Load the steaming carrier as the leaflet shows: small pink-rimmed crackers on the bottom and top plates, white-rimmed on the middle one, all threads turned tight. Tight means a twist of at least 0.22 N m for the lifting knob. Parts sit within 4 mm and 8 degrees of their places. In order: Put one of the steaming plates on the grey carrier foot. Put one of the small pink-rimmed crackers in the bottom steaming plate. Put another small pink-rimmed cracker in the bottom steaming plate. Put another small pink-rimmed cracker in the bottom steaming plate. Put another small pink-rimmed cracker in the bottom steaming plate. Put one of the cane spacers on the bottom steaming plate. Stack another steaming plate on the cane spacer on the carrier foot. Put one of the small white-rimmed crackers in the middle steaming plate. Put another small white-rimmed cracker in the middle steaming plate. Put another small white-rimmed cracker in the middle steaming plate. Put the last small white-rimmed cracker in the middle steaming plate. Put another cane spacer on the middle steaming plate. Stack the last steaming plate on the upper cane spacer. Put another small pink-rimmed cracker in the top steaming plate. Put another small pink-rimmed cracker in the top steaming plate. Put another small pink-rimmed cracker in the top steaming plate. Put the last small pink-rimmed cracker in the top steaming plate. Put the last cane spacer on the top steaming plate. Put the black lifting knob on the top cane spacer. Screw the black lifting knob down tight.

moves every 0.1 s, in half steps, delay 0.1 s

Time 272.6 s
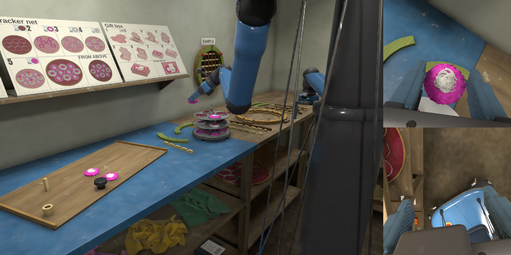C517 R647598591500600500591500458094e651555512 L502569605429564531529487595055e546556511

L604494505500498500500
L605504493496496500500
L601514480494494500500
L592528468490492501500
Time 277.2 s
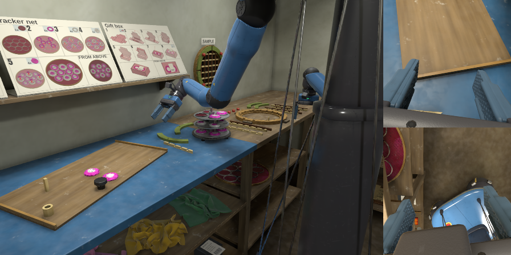C517 R647598591500600500591500458094e651555512 L455585552446562444428500569073e524551514

L441522418498472500500
L443522416498474500500
L447524413498474500500
L454524411500474500500
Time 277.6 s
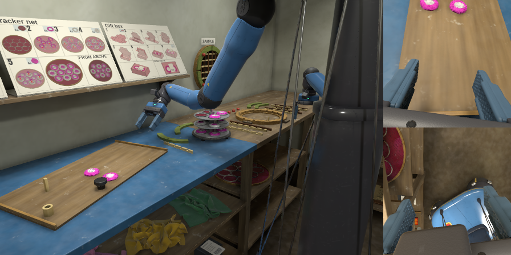C517 R647598591500600501591500458094e651555512 L441591531461561431413501550073e514550509

L458524409500474500500
L460526407500474498500
L462524405500474498500
L466524404500474500500
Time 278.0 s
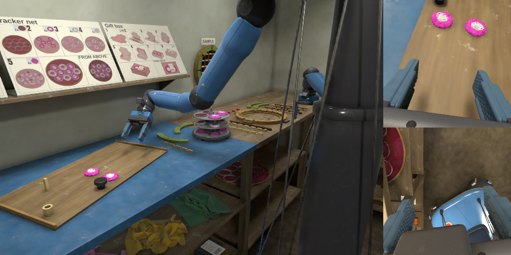C517 R647598590500600501591500458094e651555512 L432596513474562426406501534073e508549504

L470524404500474500500
L474522404502474500500
L476520404504476502500
L480516409504478502500
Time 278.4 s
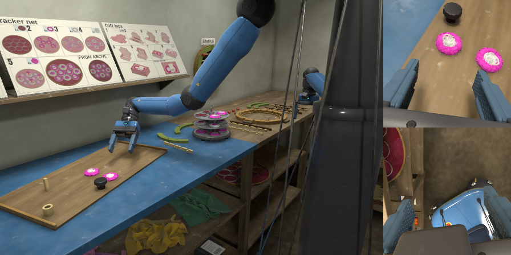C517 R647598591500600500591500458094e651555512 L425602489491563422401501512073e498548495

L483512425504482502500
L488508443502486502500
L494504470502492500500
hold
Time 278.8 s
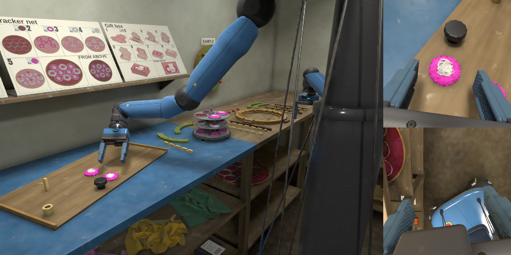C517 R647598590500600501591500458094e651555512 L422604476499564423400500501073e494547490

hold
hold
L499518480
L500536462500500500497
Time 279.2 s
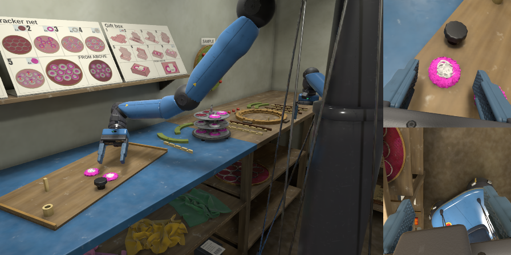C517 R647598591500600500591500458094e651555512 L422606475499564423400500501073e494547490

L500540464
L500534476
L501520488
L500506498
